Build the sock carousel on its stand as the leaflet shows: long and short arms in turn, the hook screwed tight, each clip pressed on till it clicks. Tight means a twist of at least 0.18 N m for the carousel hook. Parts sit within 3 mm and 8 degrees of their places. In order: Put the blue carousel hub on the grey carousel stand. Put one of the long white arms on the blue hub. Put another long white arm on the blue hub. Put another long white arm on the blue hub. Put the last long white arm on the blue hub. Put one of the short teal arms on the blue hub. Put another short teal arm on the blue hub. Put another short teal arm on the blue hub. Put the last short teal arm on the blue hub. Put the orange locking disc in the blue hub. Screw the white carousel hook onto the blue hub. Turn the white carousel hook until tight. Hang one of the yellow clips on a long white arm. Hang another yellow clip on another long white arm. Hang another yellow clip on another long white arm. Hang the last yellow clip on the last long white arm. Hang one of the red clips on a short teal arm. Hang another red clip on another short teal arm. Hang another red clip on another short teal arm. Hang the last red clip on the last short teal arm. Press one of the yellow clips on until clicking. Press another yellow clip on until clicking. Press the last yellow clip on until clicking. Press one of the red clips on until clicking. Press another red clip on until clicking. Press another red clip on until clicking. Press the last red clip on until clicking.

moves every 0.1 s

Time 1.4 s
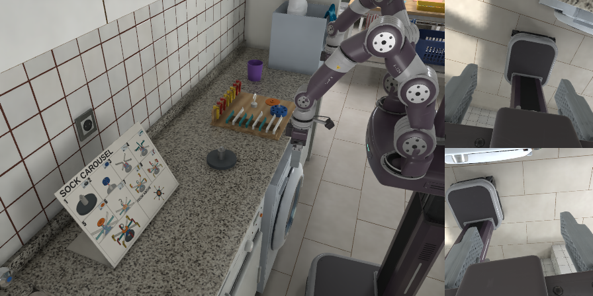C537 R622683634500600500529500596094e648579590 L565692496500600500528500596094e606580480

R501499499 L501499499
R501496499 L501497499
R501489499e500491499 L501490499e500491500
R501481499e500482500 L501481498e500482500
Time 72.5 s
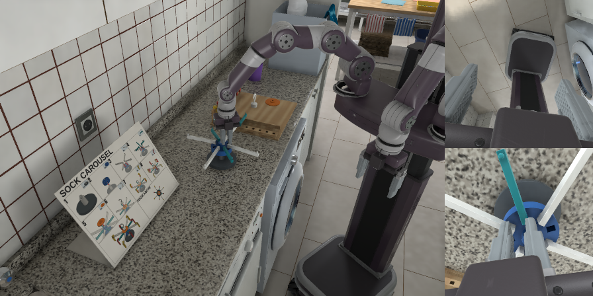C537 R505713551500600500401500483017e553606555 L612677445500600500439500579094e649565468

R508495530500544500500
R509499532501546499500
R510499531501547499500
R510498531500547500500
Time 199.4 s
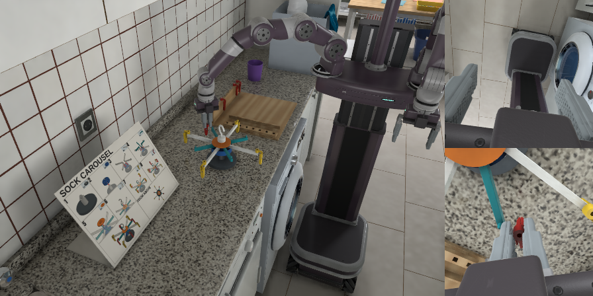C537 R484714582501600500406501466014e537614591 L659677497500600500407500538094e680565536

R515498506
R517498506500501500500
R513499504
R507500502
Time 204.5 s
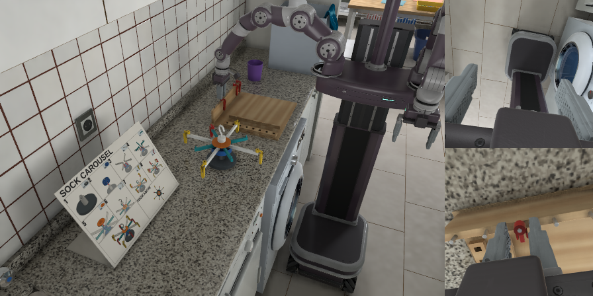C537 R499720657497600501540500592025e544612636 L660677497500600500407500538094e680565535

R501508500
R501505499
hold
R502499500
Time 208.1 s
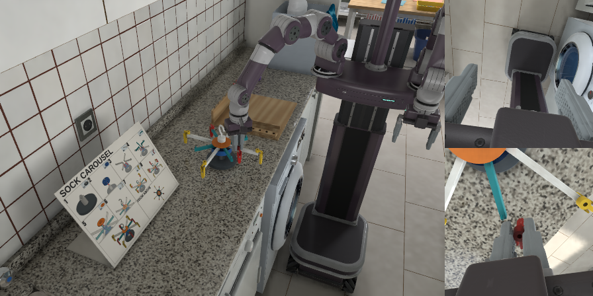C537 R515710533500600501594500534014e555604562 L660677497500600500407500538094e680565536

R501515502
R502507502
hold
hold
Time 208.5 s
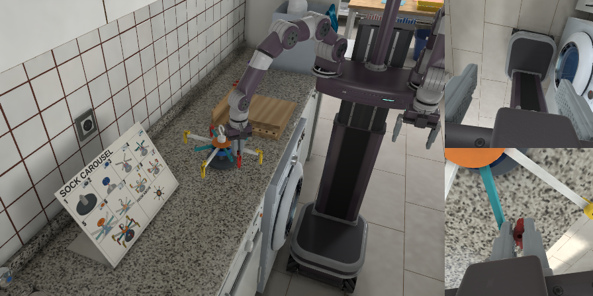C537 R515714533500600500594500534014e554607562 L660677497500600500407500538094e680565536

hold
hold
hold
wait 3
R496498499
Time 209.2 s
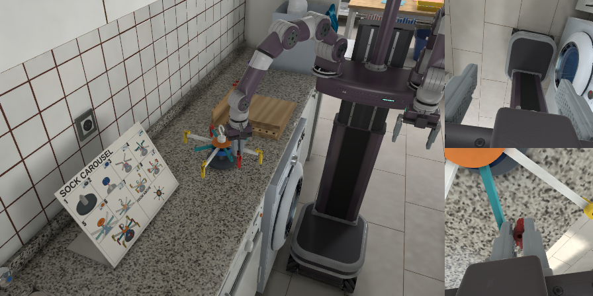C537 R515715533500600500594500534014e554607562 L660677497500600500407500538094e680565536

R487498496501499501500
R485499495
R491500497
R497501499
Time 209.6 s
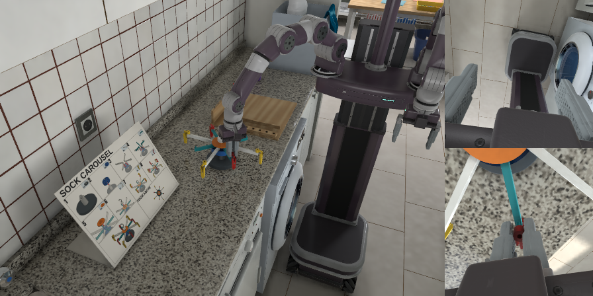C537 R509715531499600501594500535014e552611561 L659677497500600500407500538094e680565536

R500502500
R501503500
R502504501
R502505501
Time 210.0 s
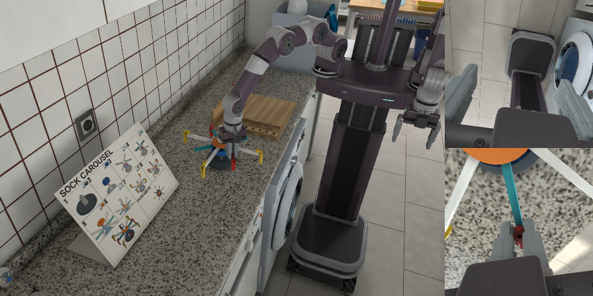C537 R509717531499600501594501535014e552612561 L660677497500600500407500538094e680565536

R501505501
R501503501
R501500502
hold
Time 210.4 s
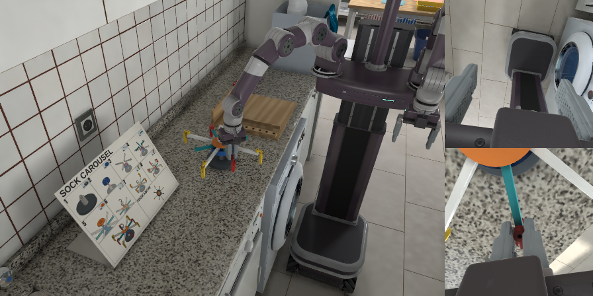C537 R509718531499600501594501535014e551614561 L660677497500600500407500538094e680565536

hold
hold
R501499501500500500511
hold
hold
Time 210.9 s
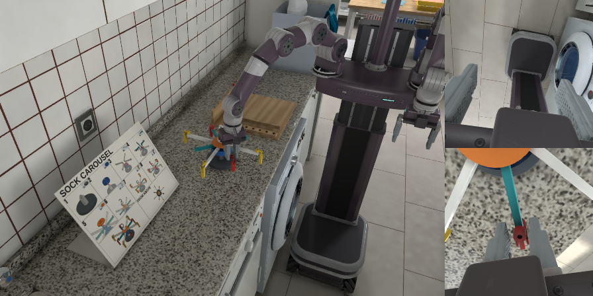C537 R509718532499600501594501535025e551614561 L660677497500600500407500538094e680565536

hold
R501492500
R501480500
R504475509500498500500
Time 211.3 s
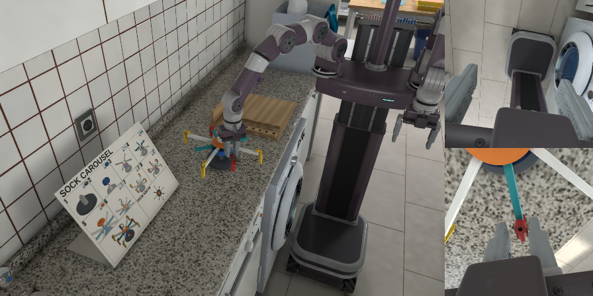C537 R509713532499600501594501535025e552611561 L659677497500600500407500538094e680565536

R510478525500496500500
R514485542500495500500
R516492555500493500500
R517497562501491500500
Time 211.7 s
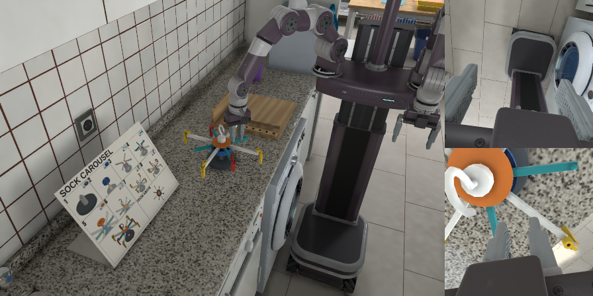C537 R515708551498600500590502544025e554598571 L660677497500600501407500538094e680565536

R517499564501491499500
R516499564501491499500
R514499564501491500500
R512499564502492500500
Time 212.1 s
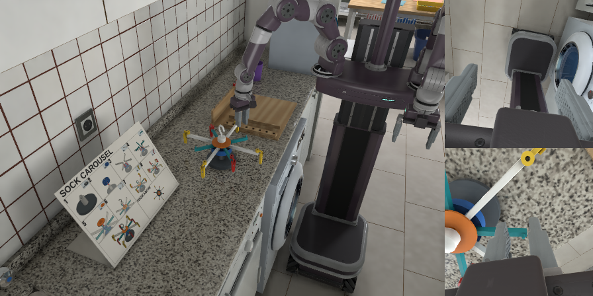C537 R521708579498600500583501556025e555591586 L660677497500600501407500538094e680565536

R511499564502492500500
R509500565501491500500
R507500565501491500500
R506499565502491500500
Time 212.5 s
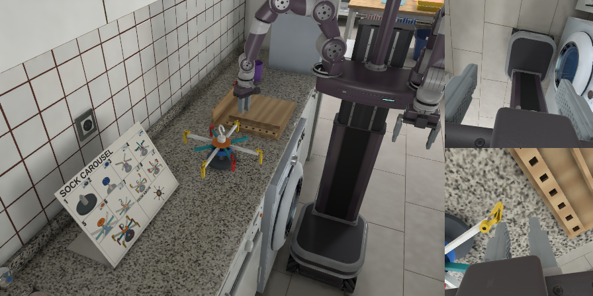C537 R525708607498600500574501567025e555588604 L660677497500600501407500538094e680565535

R504499566502491500500
R502499566502491500500
R500499565502491501500
R498500565501491501500
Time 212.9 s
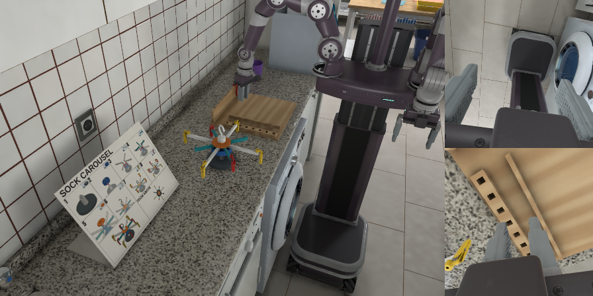C537 R525708635497600500564501577025e556589622 L660677497500600500407500538094e680565535

R497500566501491500500
R495499566502491500500
R494499565502491500500
R492500564502492500500
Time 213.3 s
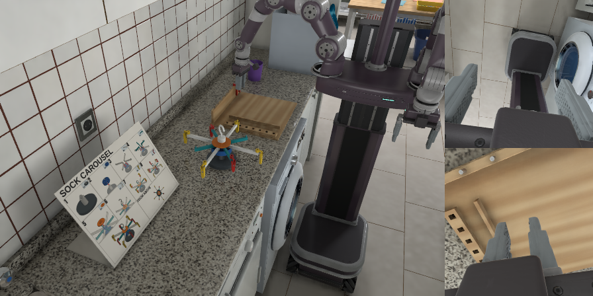C537 R522708664498600500553501585025e558594638 L660677498500600500407500538094e680565535

R490500565502492501500
R489500563501491501500
R488501560501492501500
R489507550502494501500
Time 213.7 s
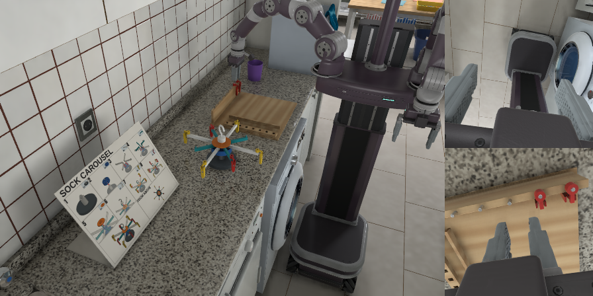C537 R518709691497600500542501591025e558605652 L660677498500600500407500538094e680565535

R493516534502495501500
R496519519
R498515507
R500509501
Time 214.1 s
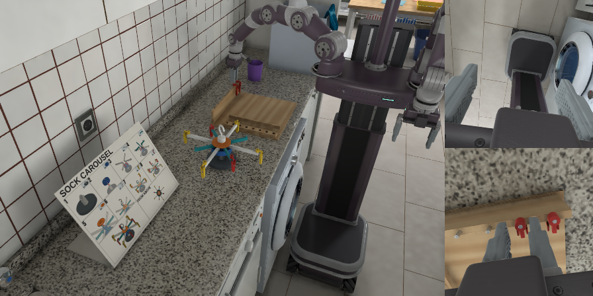C537 R516716698497600501539500592025e557616658 L660677498500600500407500538094e680565535

hold
hold
hold
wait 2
R500499498
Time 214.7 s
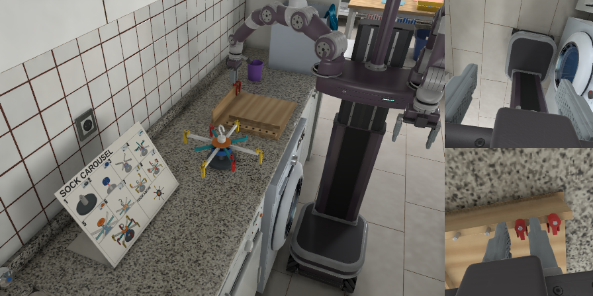C537 R516717698496600502539500592025e557617658 L660677498500600500407500538094e680565535

hold
hold
hold
R503503500500500499500
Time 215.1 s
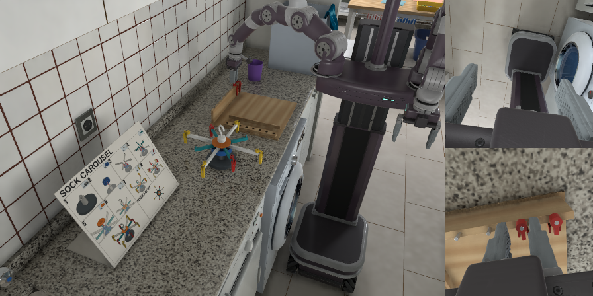C537 R516717697496600502539500592025e557617658 L660677498500600500407500538094e680565535

R504507500
R503509500
R502510500
R501508500
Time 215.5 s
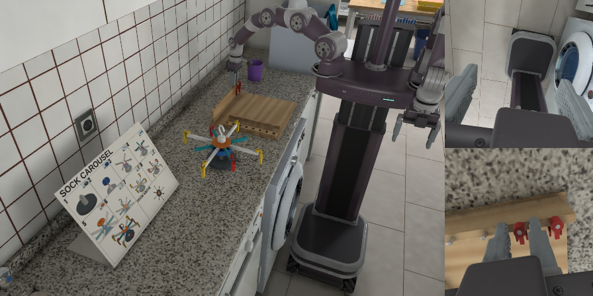C537 R517721698497600501539500592025e556620658 L660677498500600500407500538094e680565535

R501505499
hold
hold
hold
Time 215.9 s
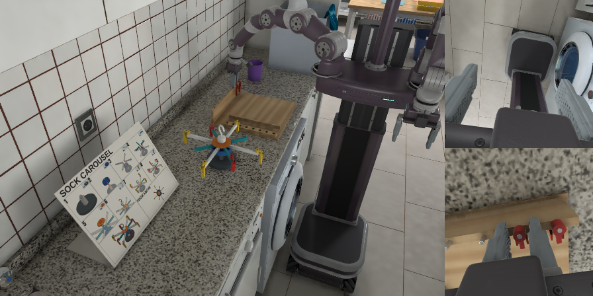C537 R517722698497600502539500592025e556621658 L660677498500600500407500538094e680565535

R501499500500500500475
hold
hold
hold
R501493499
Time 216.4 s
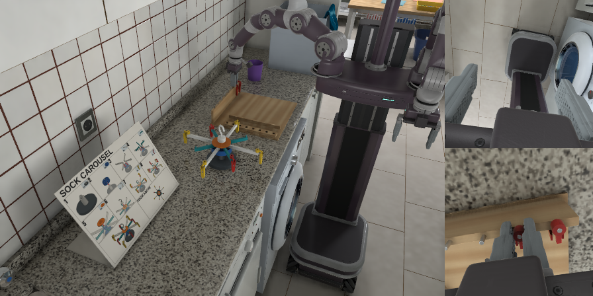C537 R517722698497600501539500592014e556621659 L660677498500600500407500538094e680565535

R501483499
R501472497
R501462492500499500500
R503459478500497499500
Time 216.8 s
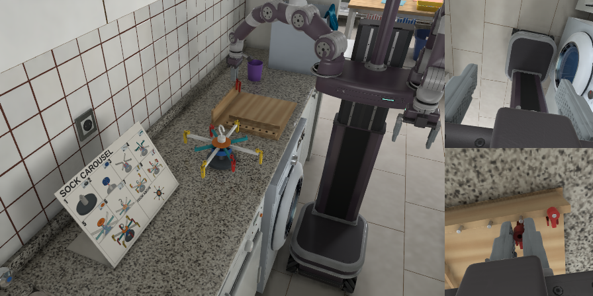C537 R517711696496600502539499592014e558611656 L660677498500600500407500538094e680565535

R504461460499493499500
R505469446499491499500
R505481438499489498500
R506491435499489498500
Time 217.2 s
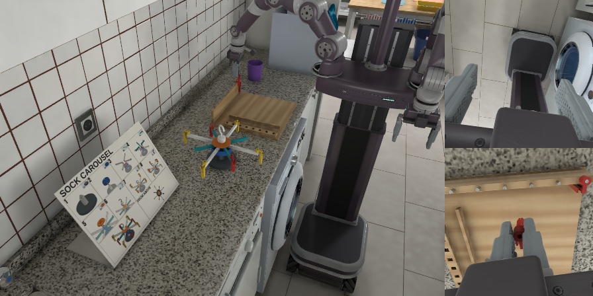C537 R518698675497600503526498596014e559593643 L660677498500600500407500538094e680565536

R506496434498489499500
R506499433498488499500
R506500433498488499500
R506499434499489499500
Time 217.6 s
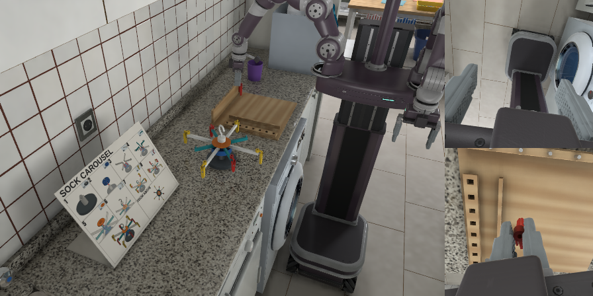C537 R519698646498600501509499600014e559586628 L660677498500600500407500538094e680565536

R506499434499489499500
R506500434498488499500
R506500434498488499500
R506499434499488499500
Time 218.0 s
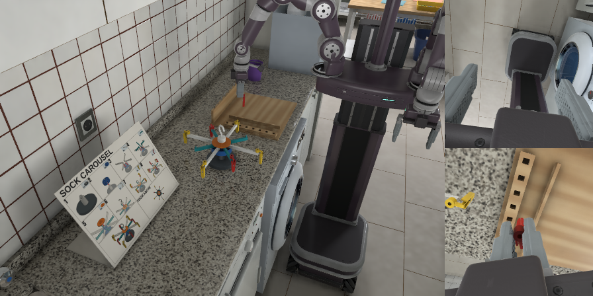C537 R521698617499600501492499600014e559582611 L660677497500600500407500538094e680565536

R507499434499488499500
R507499435498489499500
R506500435498489499500
R506506440499489499500
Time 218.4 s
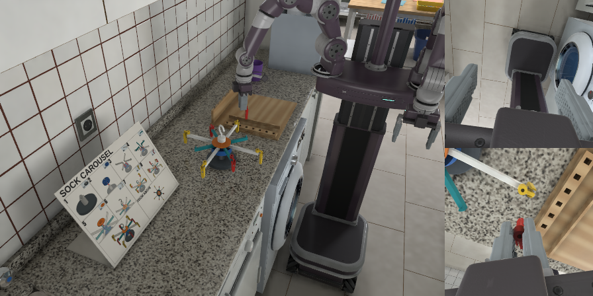C537 R522698589500600501475499597014e560582595 L660677497500600500407500538094e680565536

R505516449499491499500
R504525466498494500500
R503532485
R502529498499499500500
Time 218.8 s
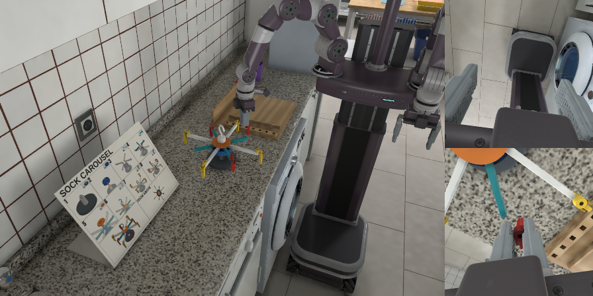C537 R523708573501600501466500594014e556591584 L660677497500600500407500538094e680565536

R502520501
R502511501
hold
hold
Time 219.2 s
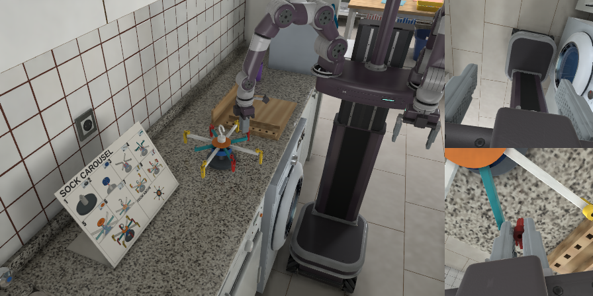C537 R523715573501600500465500594014e553595583 L660677497500600500407500538094e680565536

hold
hold
hold
hold
R502499502
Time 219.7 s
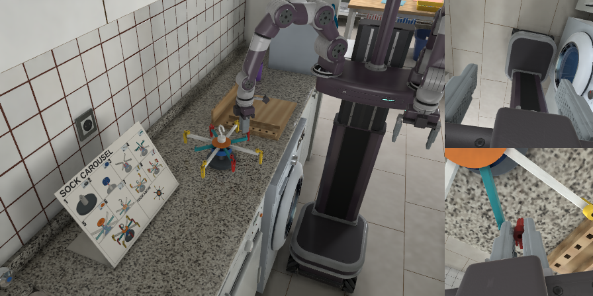C537 R523714573501600500465500594014e553595583 L659677497500600500407500538094e680565536

hold
hold
hold
R503499495
R506498486499499501500
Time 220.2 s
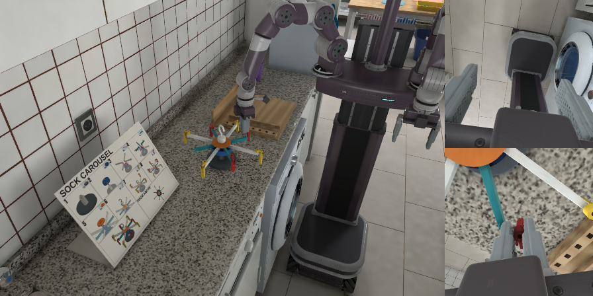C537 R524715572501600500465500594014e553595583 L660677497500600500407500538094e680565536

R507499484499498501500
R506500490
R503501497
R501502500
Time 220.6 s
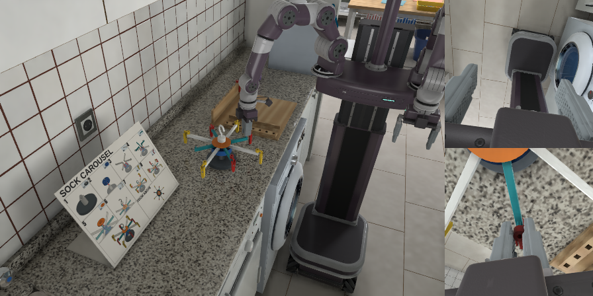C537 R526715567500600500464500593014e554595580 L660677497500600500407500538094e680565536

R501504501
R501505501
R501505500
R502504500
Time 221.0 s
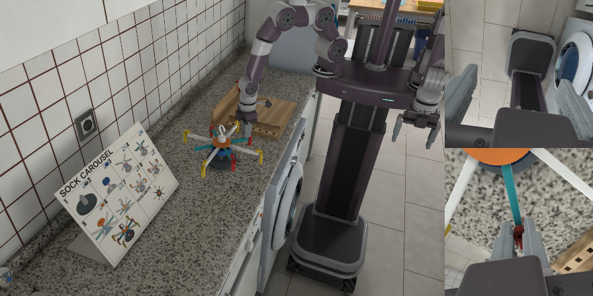C537 R525717567500600499464501593014e553597580 L660677497500600500407500538094e680565536

R502503500
R500501500
hold
hold
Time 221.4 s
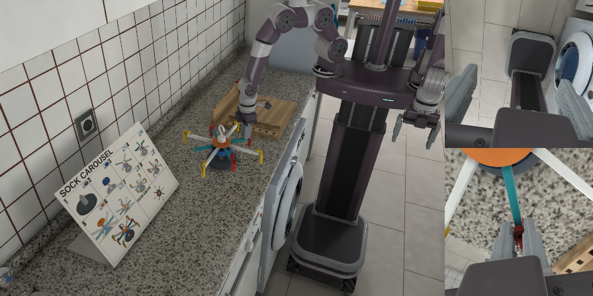C537 R525718567500600499464501593014e553598579 L660677497500600500407500538094e680565536

hold
R501499501500500501511
hold
R501499500500500500500
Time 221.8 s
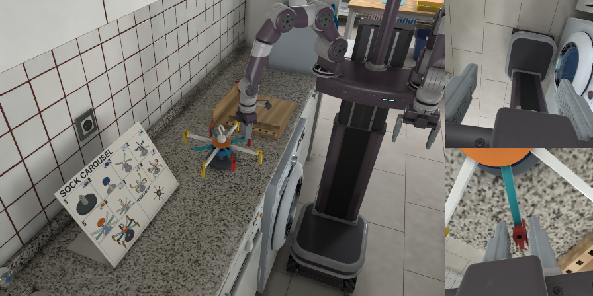C537 R525718567500600499464500593025e553598579 L660677497500600500407500538094e680565536

hold
R501492501
R501480501
R501475510500501500500
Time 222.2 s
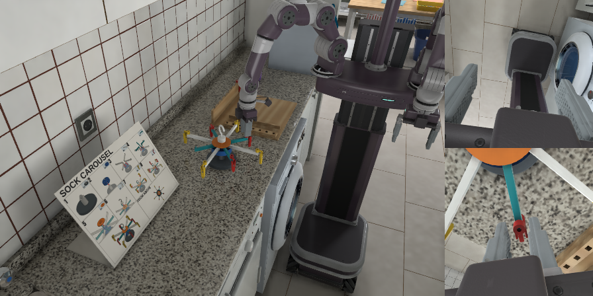C537 R525713568500600499464500593025e555595580 L659677497500600500407500538094e680565536

R501478526500504500500
R500486543500507500500
R499494556500509500500
R499498563500510500500
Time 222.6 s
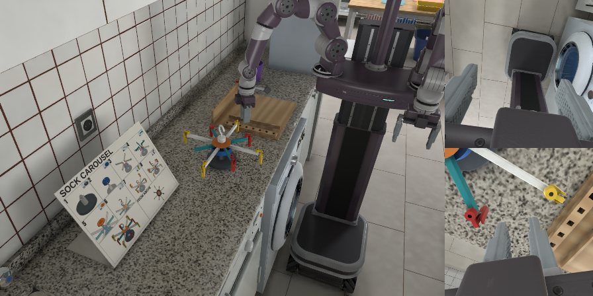C537 R525708588499600498474501597025e556589592 L660677497500600501407500538094e680565536

R498499565500510501500
R498500565501510501500
R499500565502511501500
R499499565501511500500
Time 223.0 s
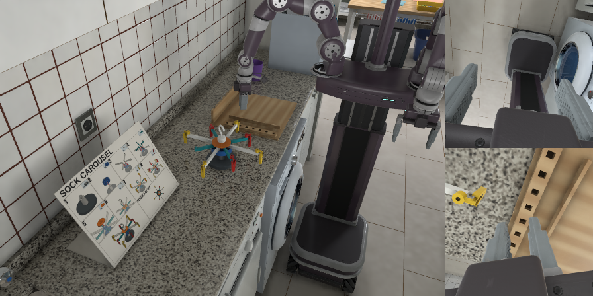C537 R524708616498600498490502599025e555588610 L660677497500600501407500538094e680565535

R498499565501510500500
R499500565502510501500
R499500565502511501500
R498500566501511501500
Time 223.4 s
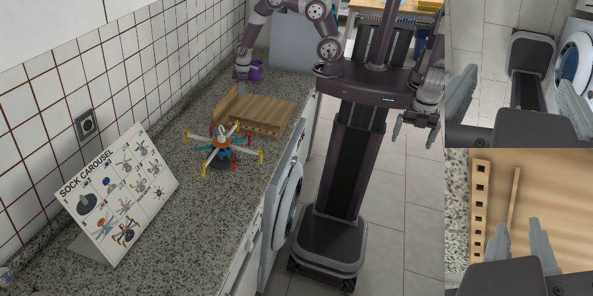C537 R523708645497600499506502600025e556591628 L660677497500600500407500538094e680565535

R498500566501510500500
R498500565502510500500
R498500565502510501500
R498500565501510501500
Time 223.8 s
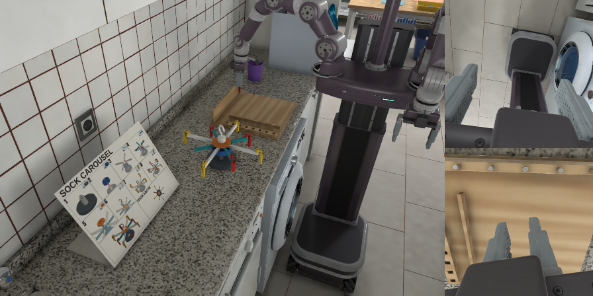C537 R522708673497600499521501598025e559597644 L660677498500600500407500538094e680565535

R498500565501511501500
R498500564502511501500
R498500561502510500500
R499506551501508500500
